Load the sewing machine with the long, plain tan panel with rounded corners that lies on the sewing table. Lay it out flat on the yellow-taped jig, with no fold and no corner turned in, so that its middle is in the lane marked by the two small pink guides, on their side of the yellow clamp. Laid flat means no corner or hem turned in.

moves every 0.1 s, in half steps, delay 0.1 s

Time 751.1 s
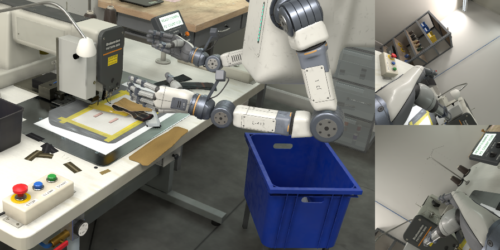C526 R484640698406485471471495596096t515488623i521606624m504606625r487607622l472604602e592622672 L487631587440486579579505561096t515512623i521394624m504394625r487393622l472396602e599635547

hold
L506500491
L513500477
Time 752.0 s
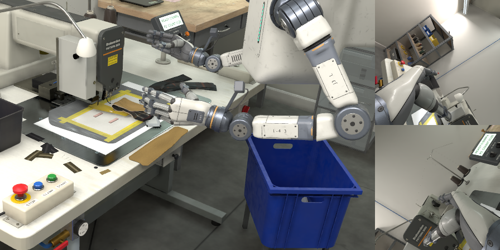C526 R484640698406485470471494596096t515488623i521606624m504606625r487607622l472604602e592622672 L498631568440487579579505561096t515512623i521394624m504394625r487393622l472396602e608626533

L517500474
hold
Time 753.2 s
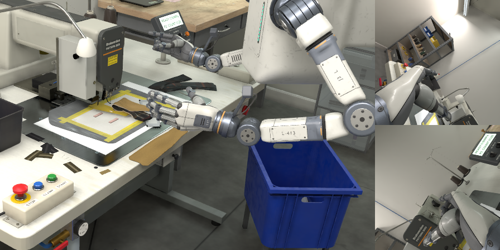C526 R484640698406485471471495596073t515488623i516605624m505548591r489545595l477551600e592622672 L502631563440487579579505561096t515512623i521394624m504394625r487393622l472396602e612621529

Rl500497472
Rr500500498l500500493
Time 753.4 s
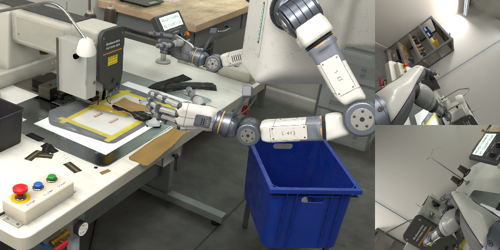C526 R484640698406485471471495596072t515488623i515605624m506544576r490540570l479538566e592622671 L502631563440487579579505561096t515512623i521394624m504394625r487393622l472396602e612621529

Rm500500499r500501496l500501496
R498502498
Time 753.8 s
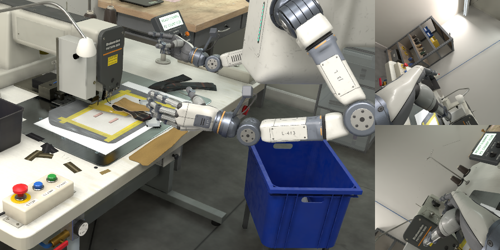C526 R484640697406485470471494596072t515488623i515605624m506544574r490541567l478539560e592622671 L502631563440487579579505561096t515512623i521394624m504394625r487393622l472396602e612621529

R480518474510496490500e492506502
R474524463514492487500e487506505
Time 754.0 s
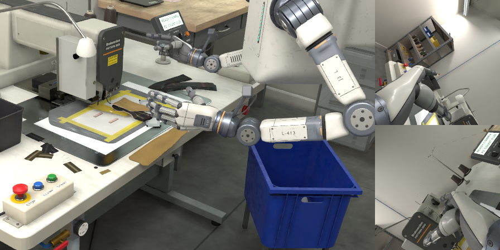C526 R482642695405489469470492595072t515488623i515605624m506544574r490540567l479539560e591623671 L502631563440487579579505561096t515512623i521394624m504394625r487393622l472396602e612621529

R468528456519490482500e484508503
R462534445522488479500e480512502
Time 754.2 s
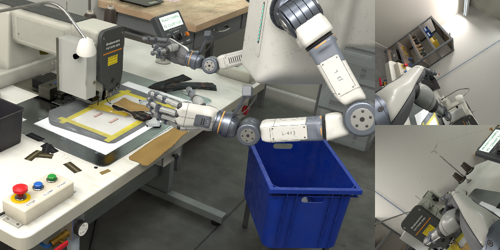C526 R479645691406496465466489593072t515488623i515605624m506544574r490540566l479539559e590623672 L502631563440487579579505561096t515512623i521394624m504394625r487393622l472396602e612621529

R459538433526484478500e478514505
R459542423532480477500e474514503
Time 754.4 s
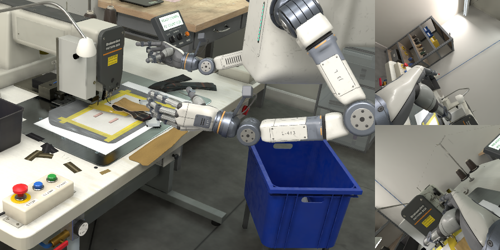C526 R475649684408507461460484590072t515488623i515605624m506544574r490540566l479539559e588625672 L502631563440487579579505561096t515512623i521394624m504394625r487393622l472396602e612621529

R461542414536476478500e472514504
R464542405542472477500e468514505
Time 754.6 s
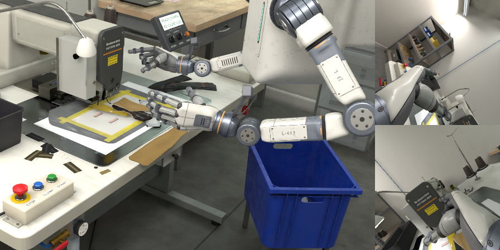C526 R470654675413520456452477585072t515488623i515605624m506544574r490540566l479539559e585626672 L502631563440487579579505561096t515512623i521394624m504394625r487393622l472396602e612621529

R466544399546466478500e466516505
R471542392551462481500e464516506
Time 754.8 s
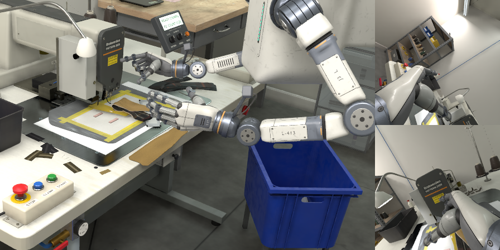C526 R467660664420534451441469574072t515488623i515605624m506544574r490540566l479539559e581628672 L502631563440487579579505561096t515512623i521394624m504394625r487393622l472396602e612621529

R480542388556458484500e462514506
R488538388557452490500
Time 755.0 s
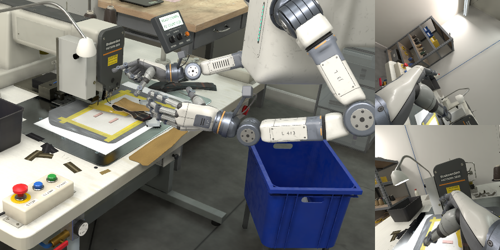C526 R464665652431549448428460557072t515488623i515605624m506544574r490540566l479539559e577630673 L502631563440486579579505561096t515512623i521394624m504394625r487393622l472396602e612621529

R498536392560448495500
R504534395561446499500
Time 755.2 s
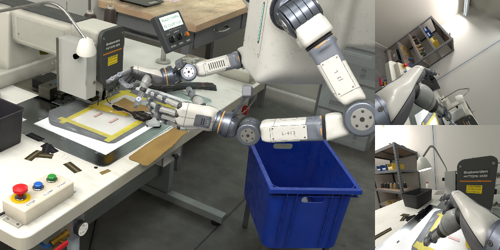C526 R464670640442563448419453534072t515488623i515605624m506544574r490540566l479539559e573631673 L502631563440487579579505561096t515512623i521394624m504394625r487393622l472396602e612621529

R513532399562442503500e460508502
R519528406561440508500e460506504
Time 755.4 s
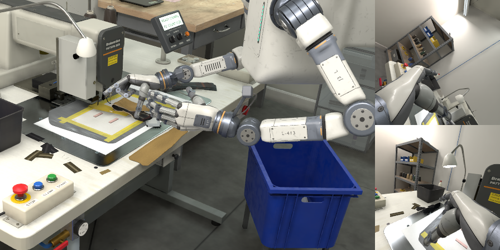C526 R465674629452574453415448505072t515488623i515605624m506544574r490540566l479539559e569632674 L502631563440487579579505561096t515512623i521394624m504394625r487393622l472396602e612621529

R524526411560436514500e458506505
R527524425559438518500e460504506
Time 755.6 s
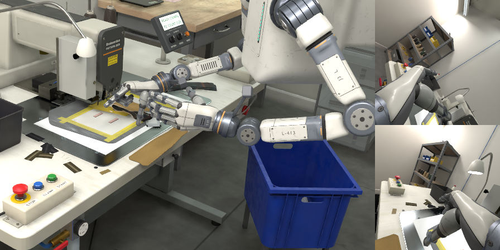C526 R467677619460582460419448474072t515488623i515605624m506544574r490540566l479539559e565633673 L502631563440487579579505561096t515512623i521394624m504394625r487393622l472396602e612621529

R531522434556436521500e461502508
R531520444550438522500e463500508
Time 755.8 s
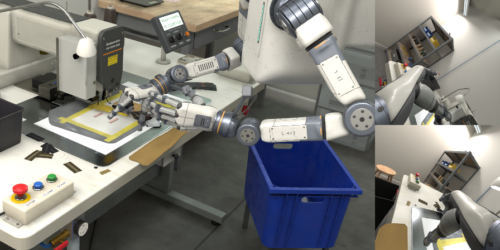C526 R471680612462587469432451446072t515488623i515605624m506544574r490540566l479539559e560634674 L502631563440486579579505561096t515512623i521394624m504394625r487393622l472396602e612621529

R531518453544440523500e464498506
R531516463540442524500e466498505
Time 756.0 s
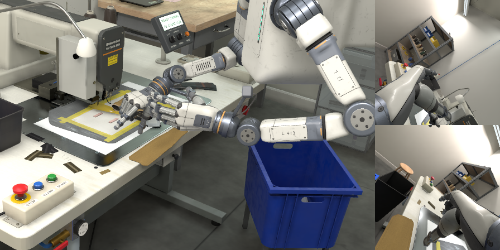C526 R474682606461589476451458424072t515488623i515605624m506544574r490540566l479539559e556634674 L502631563440487579579505561096t515512623i521394624m504394625r487393622l472396602e612621529

R528514469536446523500e471498506
R526512476531452522500e472498504
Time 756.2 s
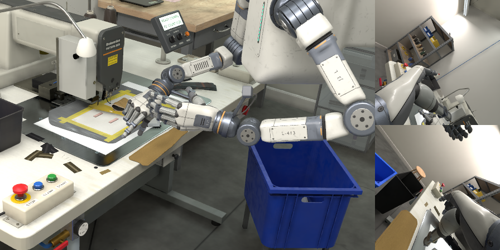C526 R477684602458589481472467410072t515488623i515605624m506544574r490540566l479539559e553634675 L502631563440487579579505561096t515512623i521394624m504394625r487393622l472396602e612621529

R523510481527458519500e476496503
R519508484522462516500e478496503
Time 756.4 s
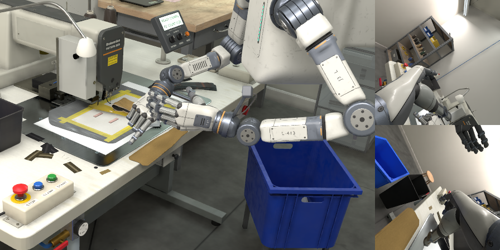C526 R480685600454587483491476403072t515488623i515605624m506544574r490540566l479539559e550634675 L502631563440487579579505561096t515512623i521394624m504394625r487393622l472396602e612621529

R516508488517468513500e482498502
R513506493512474510500e488498502
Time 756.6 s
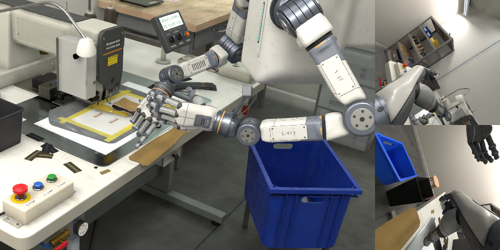C526 R482686598451586483505483402072t515488623i515605624m506544574r490540566l479539559e548633675 L502631563440487579579505561096t515512623i521394624m504394625r487393622l472396602e612621529

R509504496508482507500
R505502497505490505500
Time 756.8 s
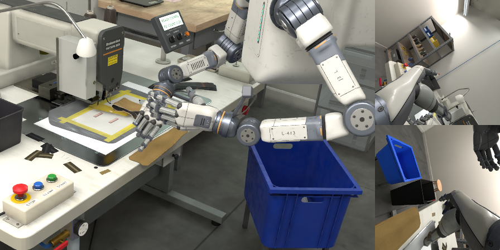C526 R483686598450585482514488402072t515488623i515605624m506544574r490540566l479539559e547633675 L502631563440487579579505561096t515512623i521394624m504394625r487393622l472396602e612621529

hold
hold
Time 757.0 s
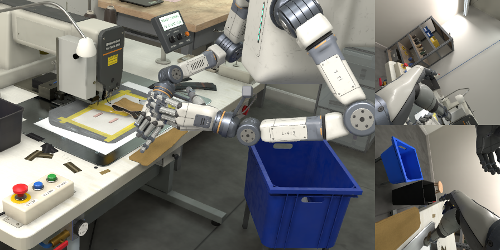C526 R483687598449584482517490402072t515488623i515605624m506544574r490540566l479539559e546633676 L502631563440487579579505561096t515512623i521394624m504394625r487393622l472396602e612621529

hold
hold
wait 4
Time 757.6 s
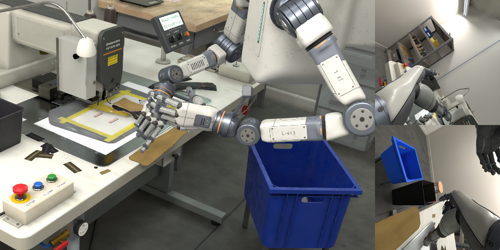C526 R483687598449584482517490402072t515488623i515605624m506544574r490540566l479539559e546633676 L502631563440487579579505561096t515512623i521394624m504394625r487393622l472396602e612621529

R500508498t500504501i500492501
R502518498t500512502i500483502
